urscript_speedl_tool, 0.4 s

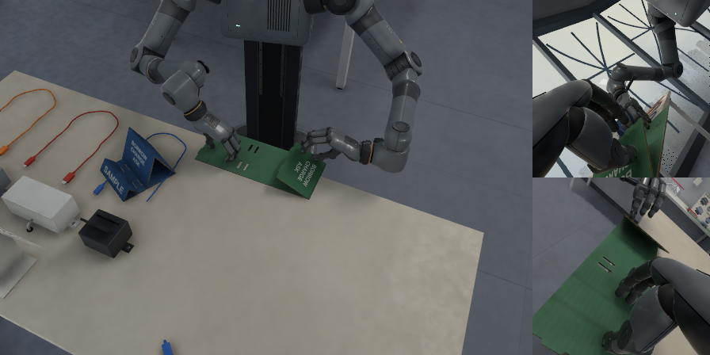R -117 972 916, 1 100 1, 91 -1 -41, 50, tips 17 13 123, 27 80 125, 6 81 124, -16 80 121. L 133 937 877, -79 61 7, 58 77 -26, 30, tips 17 -25 123, 26 -71 125, 6 -71 125, -15 -71 121. Camera 1771, 1 77 64, 100 -1 0

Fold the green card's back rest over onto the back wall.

speedl(in_tool([0.000, 0.000, 0.000, 0.00, 0.00, 0.00]), a=5) # right
rq_move(162) # right
set_thumb([0.000, 0.000, 0.000]) # right
set_index([0.000, 0.001, -0.003]) # right
set_middle([0.000, 0.000, 0.000]) # right
set_ring([0.000, 0.000, 0.000]) # right
speedl(in_tool([-0.011, 0.057, -0.044, 0.03, 0.00, -0.01]), a=5) # left
rq_move(84) # left
set_thumb([0.000, 0.049, -0.003]) # left
set_index([0.003, -0.029, 0.002]) # left
set_middle([0.000, -0.030, 0.002]) # left
set_ring([-0.004, -0.031, 0.000]) # left
